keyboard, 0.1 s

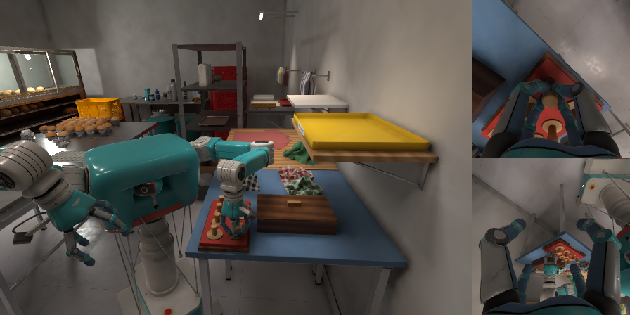R -300 357 427, 37 91 21, 6 -24 97, 100, tips 0 -57 123, 56 0 123, 0 56 123, -56 0 123. L -11 518 632, 4 100 -4, -13 -3 -99, 13, tips 0 11 122, 12 0 122, 0 -15 122, -13 0 122. Base. Camera 567, -1 38 93, 100 2 0

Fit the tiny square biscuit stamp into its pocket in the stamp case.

L> f2 x13 middle 0 0 1 ring -1 0 1
